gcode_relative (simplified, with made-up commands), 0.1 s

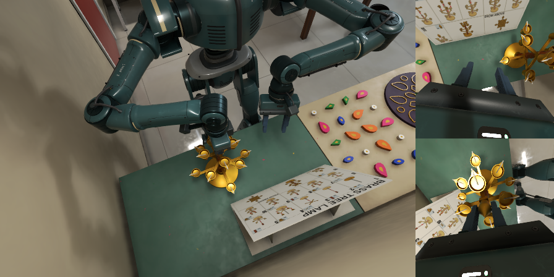R 405 -181 263, 0 0 -100, -100 8 0, 28. L 411 16 243, 31 -14 -94, -41 -91 0, 50. Base. Camera 691 -263 913, -45 8 -89, 36 93 -9

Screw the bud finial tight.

T1 G91 G1 X0.0 Y0.0 Z0.0 A0.0 B0.0 C-0.7 S37.4
